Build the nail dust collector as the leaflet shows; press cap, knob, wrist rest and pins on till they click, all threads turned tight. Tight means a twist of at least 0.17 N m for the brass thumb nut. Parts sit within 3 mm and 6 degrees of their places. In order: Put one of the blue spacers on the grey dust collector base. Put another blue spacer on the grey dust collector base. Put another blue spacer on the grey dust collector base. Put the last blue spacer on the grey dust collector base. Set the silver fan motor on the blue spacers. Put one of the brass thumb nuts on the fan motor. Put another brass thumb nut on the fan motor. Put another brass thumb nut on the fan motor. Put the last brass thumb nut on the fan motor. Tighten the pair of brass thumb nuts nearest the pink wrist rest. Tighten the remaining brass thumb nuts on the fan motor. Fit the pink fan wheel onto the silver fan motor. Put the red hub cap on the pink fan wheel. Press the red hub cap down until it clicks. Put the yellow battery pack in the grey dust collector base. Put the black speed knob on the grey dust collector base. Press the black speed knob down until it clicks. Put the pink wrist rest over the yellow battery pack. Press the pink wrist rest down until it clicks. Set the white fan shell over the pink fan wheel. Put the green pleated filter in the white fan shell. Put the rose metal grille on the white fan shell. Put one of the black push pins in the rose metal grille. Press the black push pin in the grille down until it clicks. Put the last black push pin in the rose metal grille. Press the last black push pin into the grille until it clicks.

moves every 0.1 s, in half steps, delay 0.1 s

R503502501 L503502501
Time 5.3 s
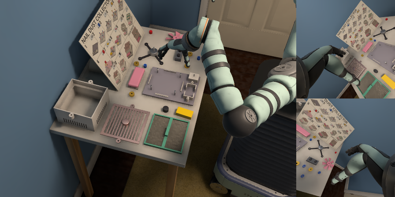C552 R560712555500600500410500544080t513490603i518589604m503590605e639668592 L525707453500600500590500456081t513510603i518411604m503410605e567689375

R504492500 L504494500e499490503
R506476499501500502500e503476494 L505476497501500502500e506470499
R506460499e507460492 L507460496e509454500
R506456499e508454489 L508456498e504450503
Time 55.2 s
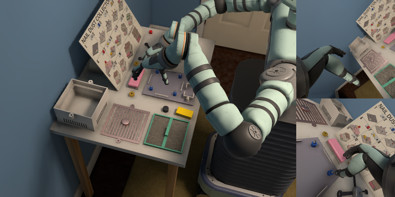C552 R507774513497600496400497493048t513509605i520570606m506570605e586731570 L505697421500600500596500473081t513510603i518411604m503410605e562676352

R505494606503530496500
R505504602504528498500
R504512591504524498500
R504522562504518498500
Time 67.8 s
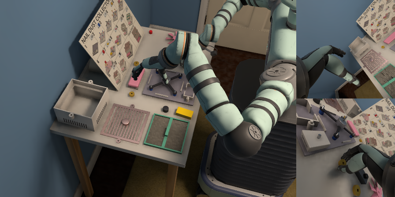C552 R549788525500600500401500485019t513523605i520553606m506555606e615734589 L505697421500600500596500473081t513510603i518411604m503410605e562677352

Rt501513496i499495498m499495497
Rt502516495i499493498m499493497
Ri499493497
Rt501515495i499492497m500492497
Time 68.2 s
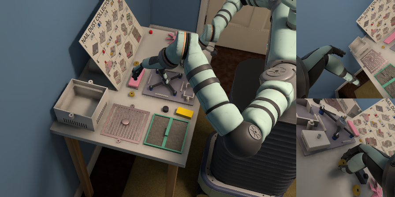C552 R549788525500600500401500485017t513525604i520553606m505555605e615734589 L505697421500600500596500473081t513510603i518411604m503410605e562677352

hold
hold
R500482500
R498464492500498500500
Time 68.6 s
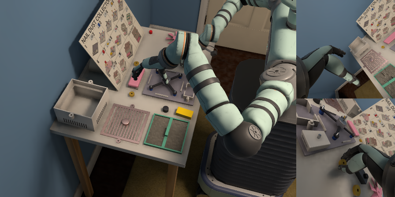C552 R549788525500600500401500485016t513525604i520553605m505555605e615734589 L505697421500600500596500473081t513510603i518411604m503410605e562677352

R486454466500494500500
R474452439498490501500
R468462424498490501500
R468476424499490503500e430506456
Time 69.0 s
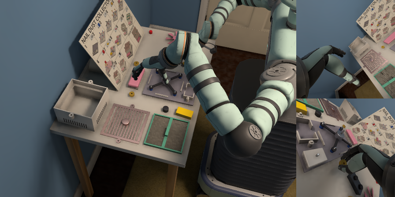C552 R544777516500600499402499480015t513525604i520552605m505555605e608732587 L505697421500600500596500473081t513510603i518411604m503410605e562677352

R477492444499492503500
R489504467498494501500
R497508486
hold
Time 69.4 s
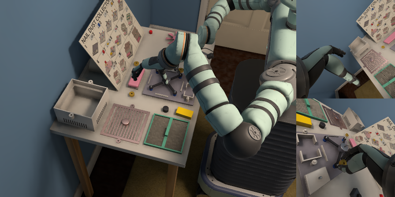C552 R540775506499600499403499475015t513525604i520552605m505555605e597734579 L504697421500600500596500473081t513510603i518411604m503410605e562676352

R503502501
hold
hold
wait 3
R503502501504500503500
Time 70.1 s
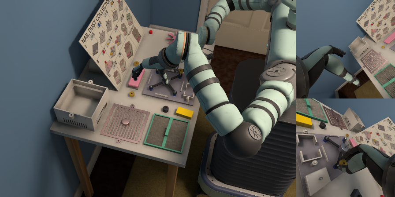C552 R539776505499600498403498475015t513525604i520552605m505555605e597734578 L505697421500600500596500473081t513510603i518411604m503410605e562676352

R504502498513500507500
R504504495513500507500
R504508498
R502512499
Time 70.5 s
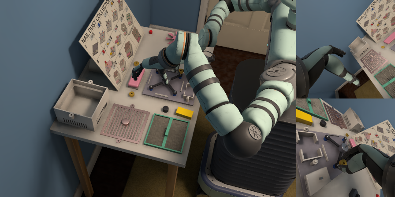C552 R540776505495600505403497475015t513525604i520552605m505555605e596736577 L505697421500600500596500473081t513510603i518411604m503410605e562676352

R503514501
R503514501
R503512501
hold
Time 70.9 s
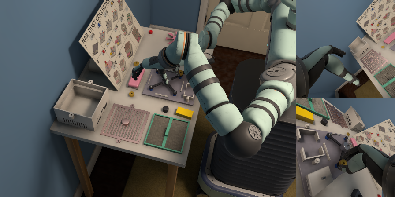C552 R540779505496600505403497475015t513525604i520552605m505555605e597737576 L505697421500600500596500473081t513510603i518411604m503410605e562676352

Ri499494499m500491497
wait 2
Rt500512497i499495499m499492497
Rt500504499i499498499m500497499
R501502502t500499500i500501500m500501500
R501500502t500499500
Rt500499500i500502500m500502500
R503500501t500498500i500503500m500502500
R503496501t500495500i500507500m500505500
R503490501t500492500i500509500m500506500
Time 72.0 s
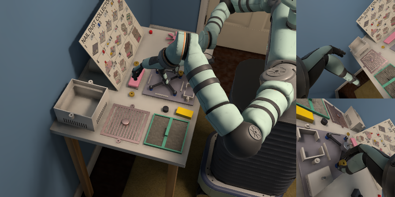C552 R540779505495600505403497475020t513523604i521554605m506557606e597737576 L505697421500600500596500473081t513510603i518411604m503410605e562676352

R500486500t500494500
R500484500
R503490501
hold
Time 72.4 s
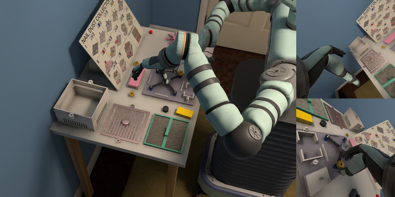C552 R540776505495600505403497475034t513516604i521563605m506563606e596736576 L505697421500600500596500473081t513510603i518411604m503410605e562676352

hold
hold
R500480500 L496520502
R494460497i499500500 L490542503
R464456483499500498500 L480568504
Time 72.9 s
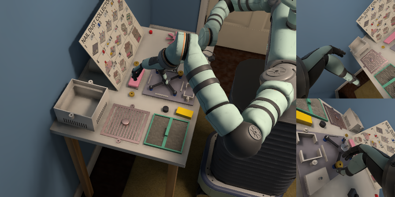C552 R540774505495600505403497475035t513516604i521563605m506563606e595735577 L504699421500600500596500473081t513510603i518411604m503410605e562677352

R428464468 L471592505500502500500
R406484460497500499500 L468604504
R398506455497500499500 L468604504
R397516453497500499500 L469602506501502502500
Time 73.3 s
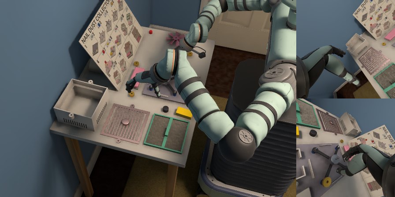C552 R526766499497600504403498475035t513516604i520563605m506563606e584730569 L498717422501600500596499472081t513510603i518411604m503410605e559684352

R397516453497500499500 L470602507
R396516454497500499500 L470604507
R396518456496500500500 L469604506
R405526458 L471598505499502503500
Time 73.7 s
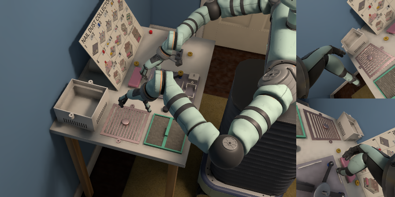C552 R502769488500600503403500475035t513516604i520563605m506563606e572728551 L490740423501600500596499471081t513510603i518411604m503410605e555697355

R416534463 L476590506
R445536478499502503500 L487568505
R475532491 L495542503500500500500
R495520498499500503500 L499518503
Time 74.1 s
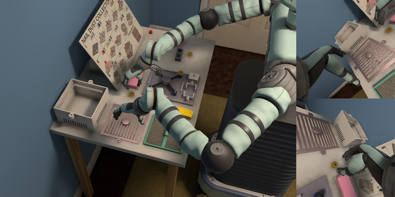C552 R484776480501600501403501475035t513516604i520563605m506563606e566724531 L485759424500600500596500470081t513510603i518411604m503410605e553708358

hold
R504502503
hold
hold
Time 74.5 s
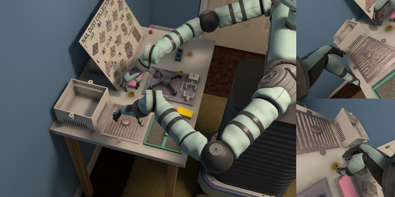C552 R483778480500600501403500475035t513516604i520563605m506563606e566725529 L484761424500600500595500470081t513510603i518411604m503410605e553710359

hold
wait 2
R504524503499500498500
R504544503497500499500t500503500i500497500m500497499
R503544501t500504500i500498500
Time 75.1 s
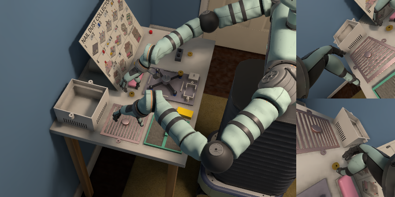C552 R483779480500600501403500475035t513516604i520563605m506563606e566726528 L484761424500600500596500470081t513510603i518411604m503410605e553710359

R503534501t500502500i500498500
R503518501t500504500i500498500m500498500
Rt500509498i500495499m499495499
Rt499500500i500499500m499500500
